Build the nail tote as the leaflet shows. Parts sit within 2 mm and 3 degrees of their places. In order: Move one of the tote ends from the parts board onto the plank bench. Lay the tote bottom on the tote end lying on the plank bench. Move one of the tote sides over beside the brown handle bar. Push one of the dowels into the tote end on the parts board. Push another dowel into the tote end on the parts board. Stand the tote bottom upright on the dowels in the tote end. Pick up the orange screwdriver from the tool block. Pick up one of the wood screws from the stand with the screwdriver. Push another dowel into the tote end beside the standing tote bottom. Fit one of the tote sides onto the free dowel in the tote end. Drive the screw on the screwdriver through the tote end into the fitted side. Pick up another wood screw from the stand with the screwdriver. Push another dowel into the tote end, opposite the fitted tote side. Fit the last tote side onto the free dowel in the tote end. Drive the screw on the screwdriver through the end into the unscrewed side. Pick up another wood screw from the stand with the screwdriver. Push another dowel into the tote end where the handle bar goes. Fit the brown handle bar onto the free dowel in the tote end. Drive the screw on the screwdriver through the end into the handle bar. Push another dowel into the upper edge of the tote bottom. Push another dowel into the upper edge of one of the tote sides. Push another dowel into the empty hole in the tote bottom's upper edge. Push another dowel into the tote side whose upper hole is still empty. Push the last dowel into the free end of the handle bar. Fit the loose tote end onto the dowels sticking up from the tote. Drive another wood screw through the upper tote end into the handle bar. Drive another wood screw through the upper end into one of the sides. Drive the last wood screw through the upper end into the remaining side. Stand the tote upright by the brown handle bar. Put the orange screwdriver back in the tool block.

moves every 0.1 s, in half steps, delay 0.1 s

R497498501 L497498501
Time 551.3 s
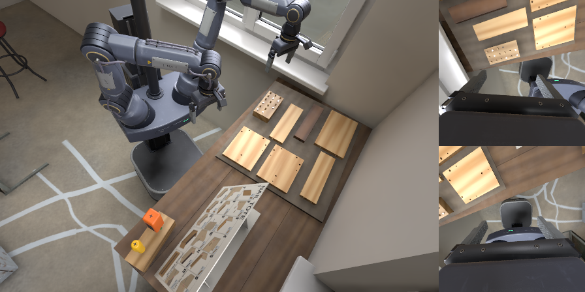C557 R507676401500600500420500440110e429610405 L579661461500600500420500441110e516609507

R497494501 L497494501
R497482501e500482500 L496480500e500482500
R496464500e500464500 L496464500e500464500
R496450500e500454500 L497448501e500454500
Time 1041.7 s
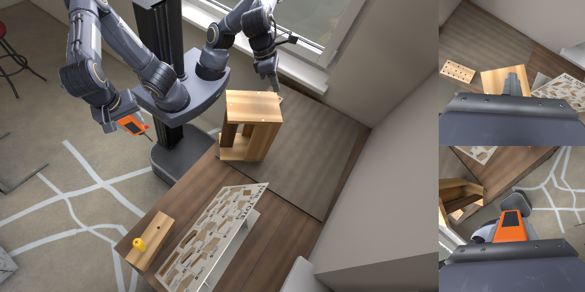C557 R448650365522596518411527463042e416595431 L564641401548584475479484404000e559598490

R379512538480504531500 L438538402486458516500e452552378
R403508537483504528500 L436548408487456519500e441558384
R435504527490502522500 L432552413489458519500e429562393
R465500513495502513500 L428560418490460520500e422570401
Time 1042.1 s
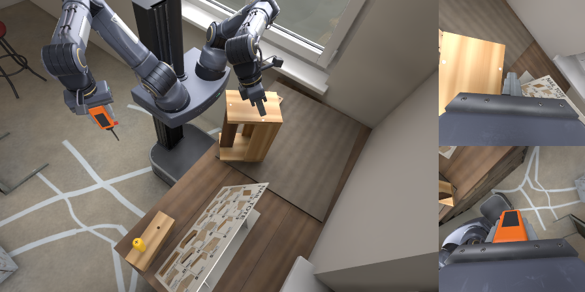C557 R424653372504600505408506462042e407601446 L551649380545587482511474404000e549608465

L426568428493462519500e416578409
R501496503499500502500 L424578446496468516500
L425582466500476511500
L427590496506486500500
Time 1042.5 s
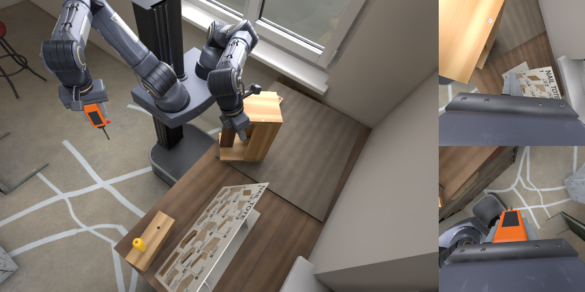C557 R420654373498600503407499463042e407601449 L536663365537592490540474412000e533624446

L433590524512498490538
L446584555518510481500
L454580577523520472500e503492503
L467570594527526463500
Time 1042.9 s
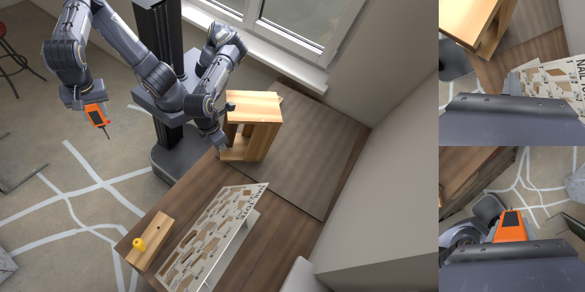C557 R420654374498600503407499462042e407601449 L522682368542591499542479412005e526630442

R501498503 L477560602528528459500
L481552608529528457500e464478510
L488548607529528457500e437472515
L503544591525524462500e440480512
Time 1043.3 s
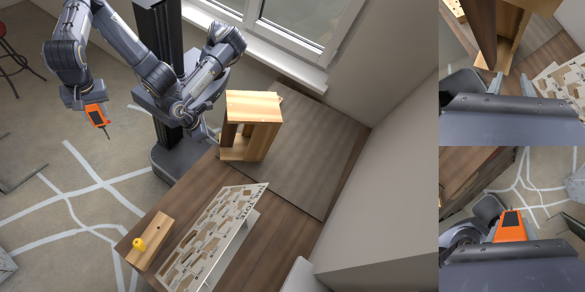C557 R420654374498600503407499462042e407601449 L517695388567574504519488402038e523626444

L517536570517516470500e465496502
L523528541510508485500
L522522517
L514512503
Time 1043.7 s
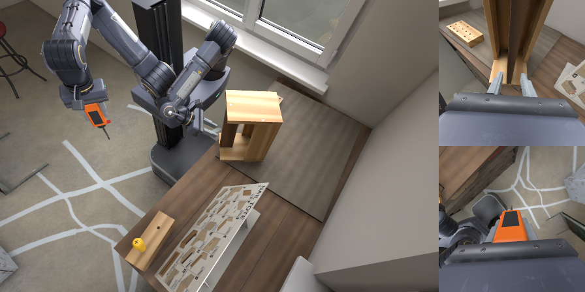C557 R420654374498600503407499462042e407601449 L519703403582557503504499400038e516623445

L506504502
L501498503500500500500
hold
hold
hold
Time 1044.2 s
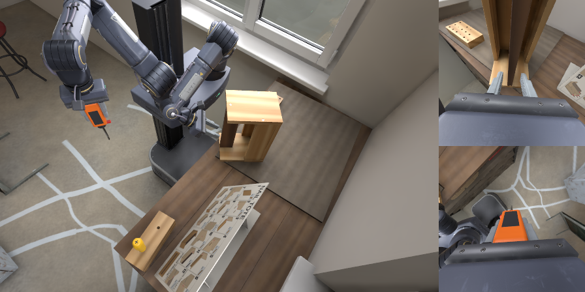C557 R420654374498600503407499462042e407601449 L520705403582557503504500400038e517623445

R502498505 L501498503
R504498506 L503498503
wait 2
L501500503
hold
L503502503
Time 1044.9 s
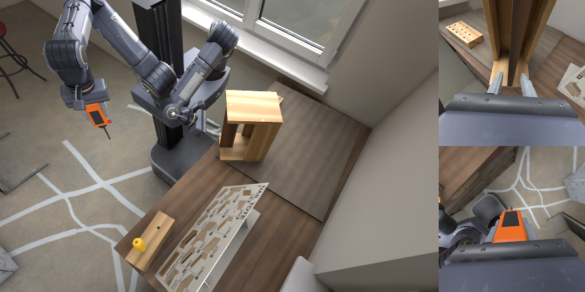C557 R421654374498600503407499463042e407601450 L521705403582558503504500400038e517623445

L509506503
L520514503
L533524504
L541528505
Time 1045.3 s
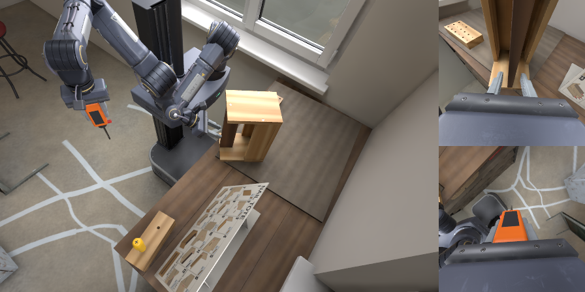C557 R421654374498600503407499462042e407601450 L523706403582557503504500400038e518624445

L543528505
L537524503500500500500
L529518502
L516510502
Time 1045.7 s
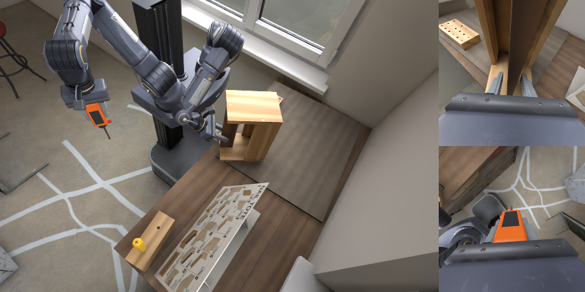C557 R421654374498600503407499462042e407601450 L532713404582557504504500400038e522625444

hold
L501500503
L499500502500500500462
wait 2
L501498503
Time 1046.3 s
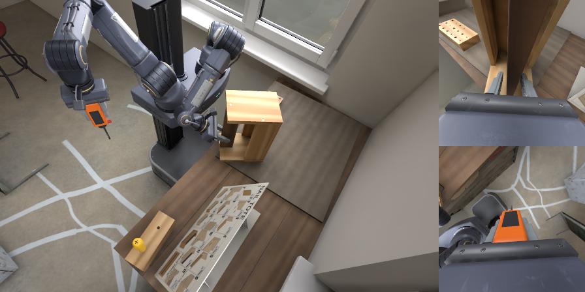C557 R421654374498600503407499462042e407601450 L533714404582557504504500400038e523626444

hold
hold
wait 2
L498490499500500506500
L496480494500498513500
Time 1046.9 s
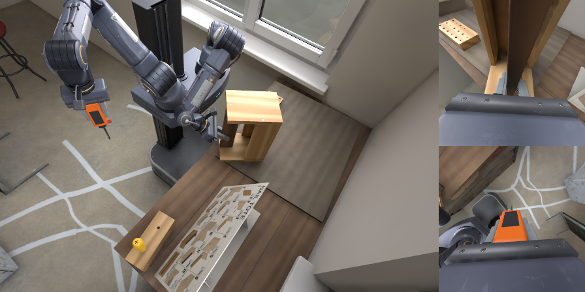C557 R421654374498600503407499462042e407601450 L533714404582557504505500400018e523626444

L490464488497494525500
L484452481496492535500
L487444478495488541500e557470530
L485442477495488543500e558476528
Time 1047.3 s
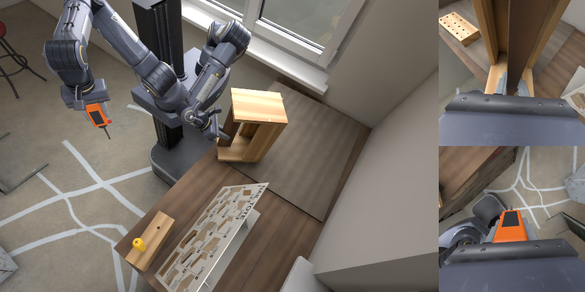C557 R421654374498600503407499462042e407601450 L532708401572569507509500400018e529621447

L488446481493490542500
L491450484491490541500
L497456486492488540500
L498462489490488539500
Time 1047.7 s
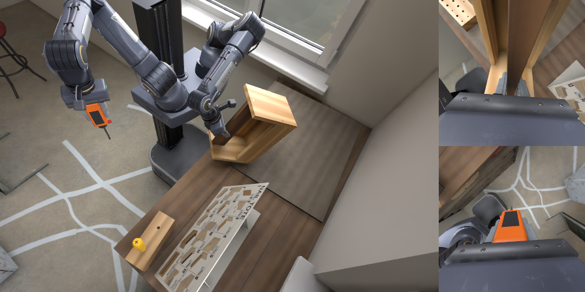C557 R421654374498600503407499462042e407601449 L530697397546588509518501402018e541617454

L501466492490488539500
L503472497488488538500
L506478502488488538500
L512482507489488536500
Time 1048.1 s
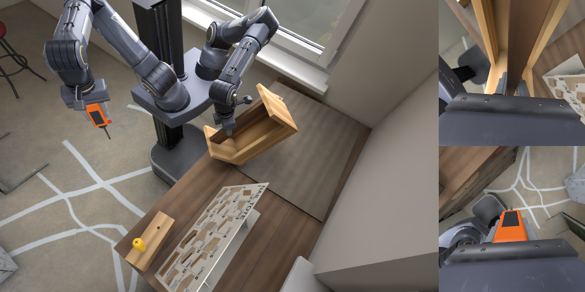C557 R421654374498600503407499462042e407601449 L530691394516599505526501403018e553615461

L526488512487490536500e572512548
L541494517487494536500e581518558
L559500524489498536500
L567504527489498536500
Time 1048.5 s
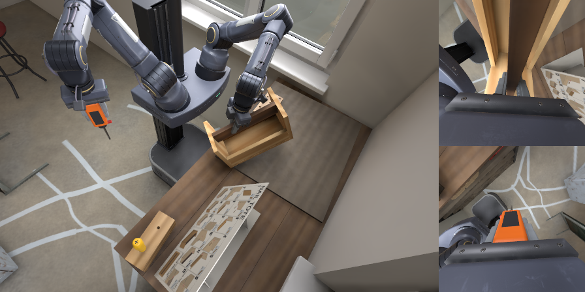C557 R421654374498600503407499462042e407601449 L535689396487599495532500405018e569618471

L567506527487498536500
L565510526487498534500
L557514523489500530500
L551522519490498526500
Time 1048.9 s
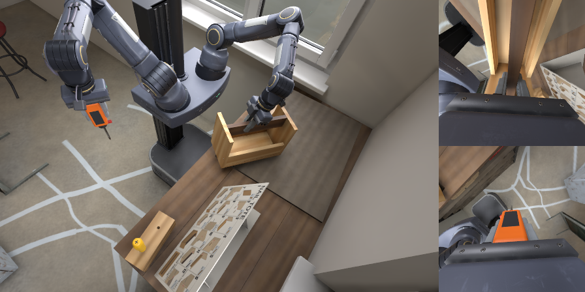C557 R421654374498600503407499462042e407601449 L547692401459590487532501405018e585626485

L536518513490500522500
L522512510492500516500
hold
hold
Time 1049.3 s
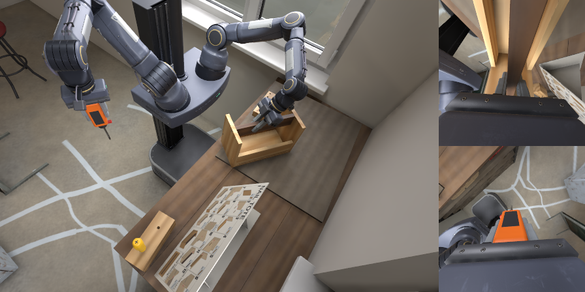C557 R421654374498600503407499462042e407601449 L555695403448584482533501406018e591633491

hold
hold
L503496503501500498500
hold
hold
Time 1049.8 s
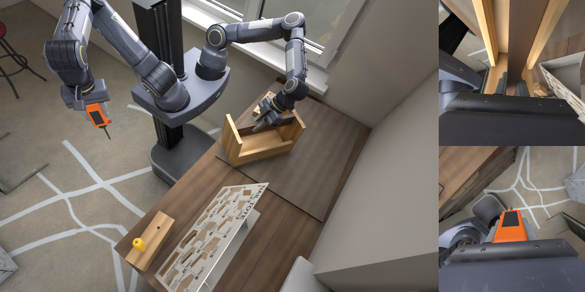C557 R421654374498600503407499462042e407601449 L555695403447583482533500406018e592634491

L499496504
L500494504
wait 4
L499498504500500500520
hold
hold
hold
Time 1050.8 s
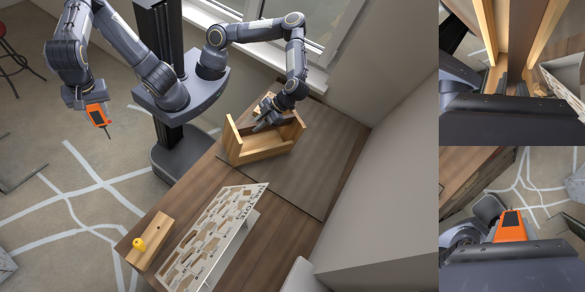C557 R421654374498600503407499462042e407601449 L555695403447583482533501406020e592634491

hold
hold
L503498503
L506494507499500504500
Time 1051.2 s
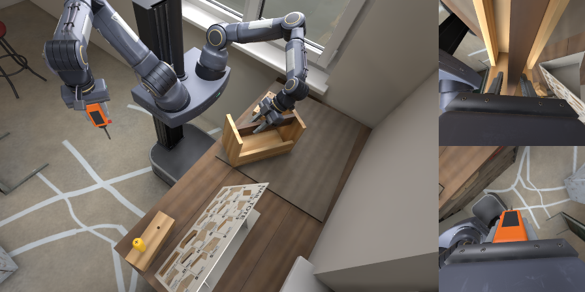C557 R421654374498600503407499462042e407601449 L555695403447583482533501406038e592633491

L512480509
L519462511
L524446511
L522436510
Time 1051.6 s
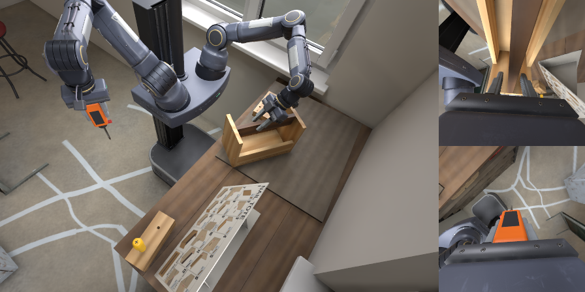C557 R421654374498600503407499462042e407601449 L559690404446582482533501406038e592633493

L520424510e492478510
L516418508
L512428509
L507444505
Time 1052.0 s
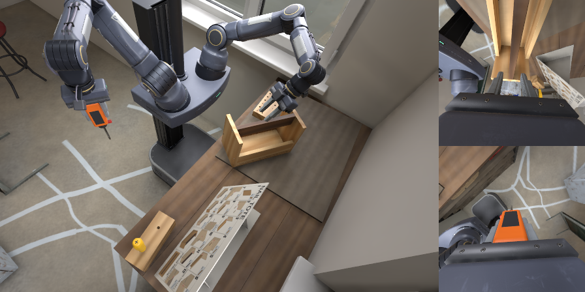C557 R421654374498600503407499462042e407601449 L563675406446582481533501406038e590628495

L505466504
hold
hold
L499500504
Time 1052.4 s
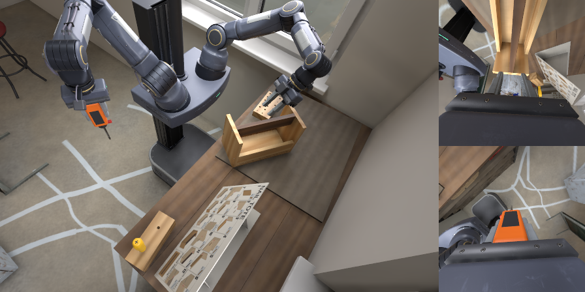C557 R421654374498600503407499462042e407601449 L564669406446582482533501406038e588624495

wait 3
L499500504
hold
hold
L499498504
hold
R499496502500498500500
R510498491502490505500
R520502475507480511500
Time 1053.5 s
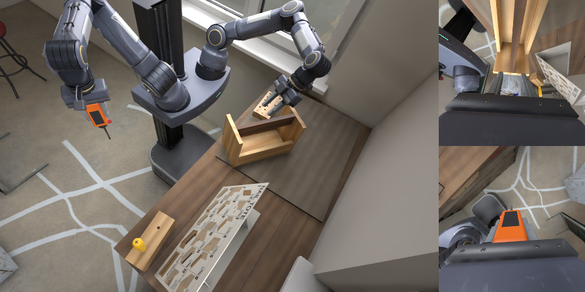C557 R421654374498600503408499461042e407601449 L563669406446582482533501406038e588624495

R541508453512464519500
R555510437515450523500
R566514426518442521500
R563518427517440517500
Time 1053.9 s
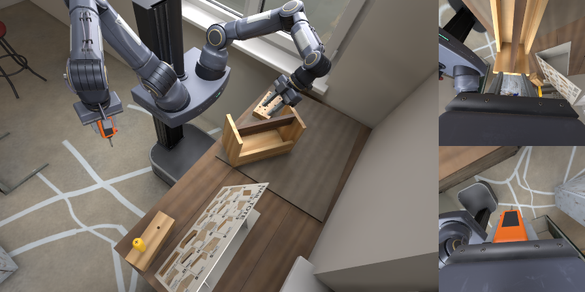C557 R428656365485598508420493441042e414595435 L563669406446582482533501406038e588624495

R558522423517436511500
R553524426515434506500
R549526424513434500500
R549526424511434498500
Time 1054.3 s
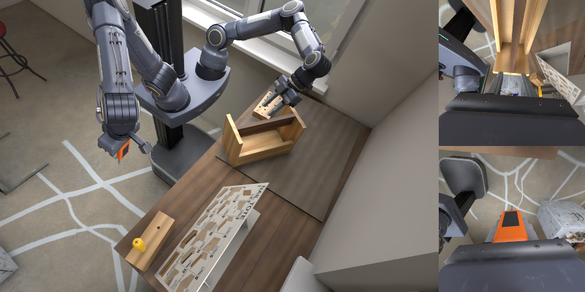C557 R442662347471595510459497409042e436588416 L563669406446582482533501406038e588624495

R542526426511434493500
R540526427510434489500
R538528431509434486500
R540526434510434485500
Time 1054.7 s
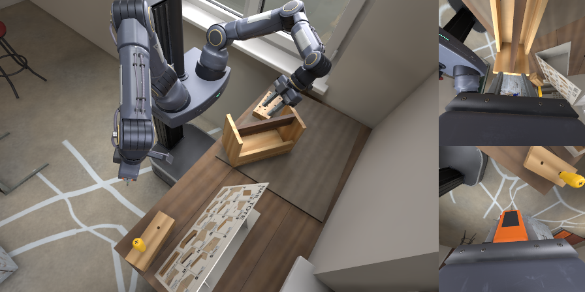C557 R451668331472596505505507400042e455589405 L563669406446582482533501406038e588624495

R539526440508436484500
R540524438509436482500
R542524443507434481500
R537522446506436479500
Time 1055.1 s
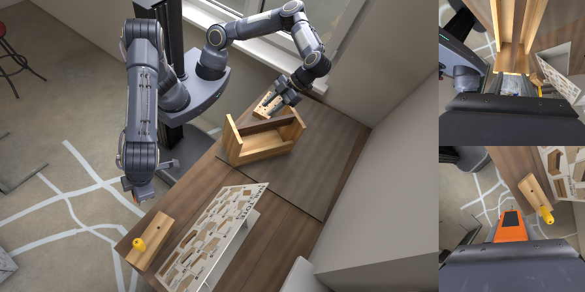C557 R459674320480598502545511411042e463594394 L563669406446582482533501406038e588624495

R536520449504438478500
R532520454501442479500
R525524467500454483500
R515528478500468487500 L500498504
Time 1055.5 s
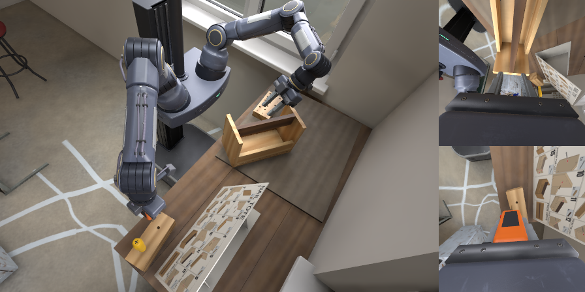C557 R468680307496600500582503443042e464601385 L563669406446582482533501406038e588624495

R506524489500484494500
R503518499
hold
hold
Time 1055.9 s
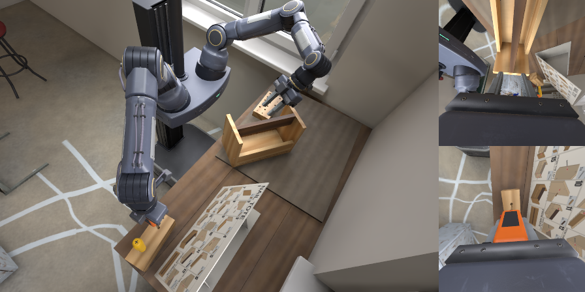C557 R469686305500600500588500452042e463604381 L563669406446582482533501406038e588624496

hold
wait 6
R499500504
R498506506
R498510506
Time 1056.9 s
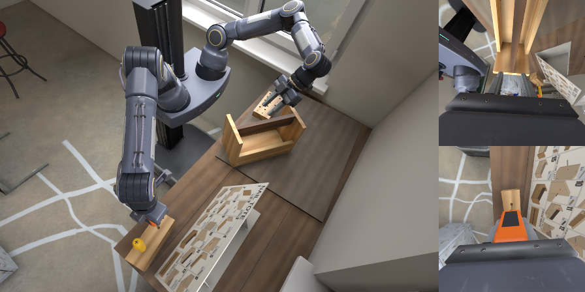C557 R469686305500600500588500452042e463604381 L563669406446582482533501406038e588624495

R500512504
R500510504
R500508504
R499502502
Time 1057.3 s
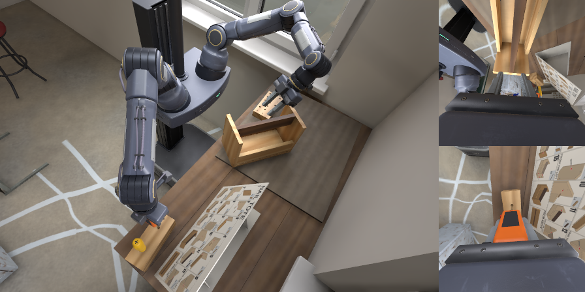C557 R469689305500600500588500452042e463605380 L563669406446582482533501406038e588624495

hold
hold
hold
R499506504
R499518504
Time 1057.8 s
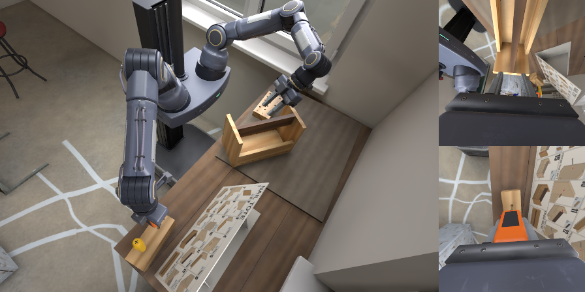C557 R469690305500600500588500452042e463605380 L563669406446582482533501406038e588624495

R499530504
R499538502
R501542503e512516485
R499538502e511516487
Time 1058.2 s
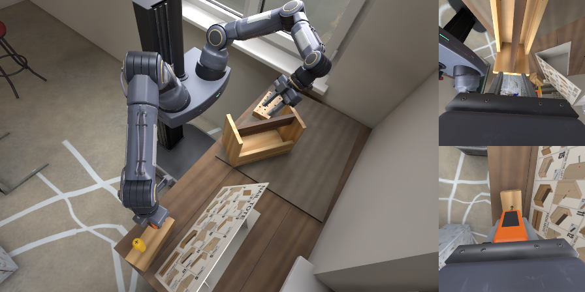C557 R469696305500600500588500452042e464607378 L563669406446582482533501406038e588624495

R499528504e508512490
R497518503e505508493
R499506502
R499502502
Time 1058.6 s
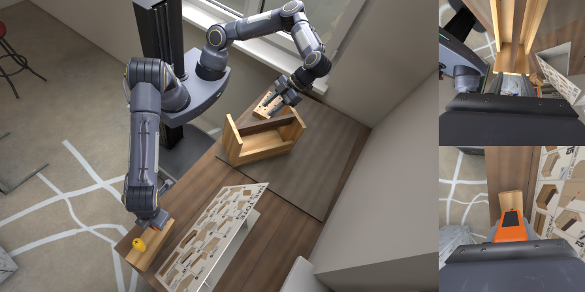C557 R469703305500600500588500452042e465609376 L563669406446582482533501406038e588624495

hold
R499500504498500499522
hold
hold
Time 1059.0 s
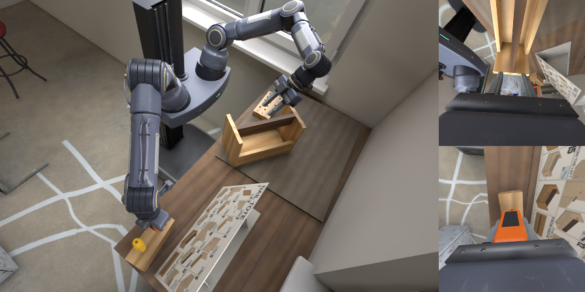C557 R469704305500600500588500452042e465610376 L563669406446582482533501406038e588624495

hold
hold
hold
hold
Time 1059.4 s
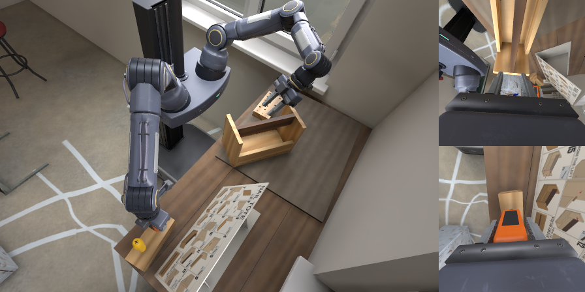C557 R469704305500600500588499452064e465609376 L563669406446582482533501406038e588624495

hold
R499482502
R499464502
R499438502
R500420504
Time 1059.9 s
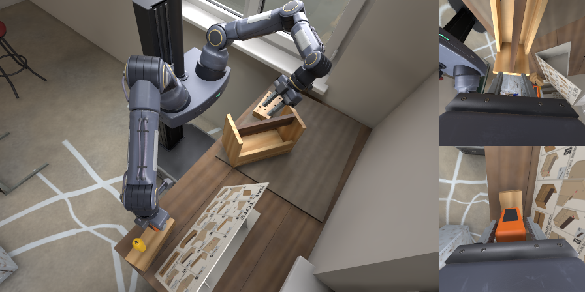C557 R469701305500600500588499452064e465608377 L563669406446582482533501406038e588624495

R499410504
R499410504
R499432502
R499454502
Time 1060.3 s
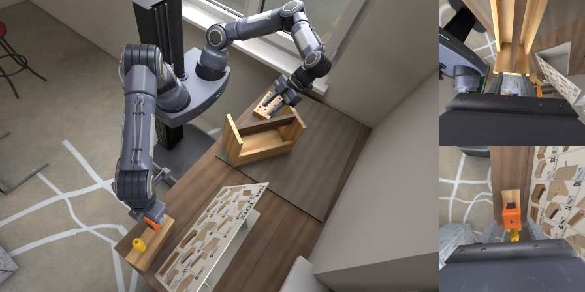C557 R469682305500600499588499452064e463604381 L563669406446582482533501406038e588624495

R499476504
hold
hold
hold
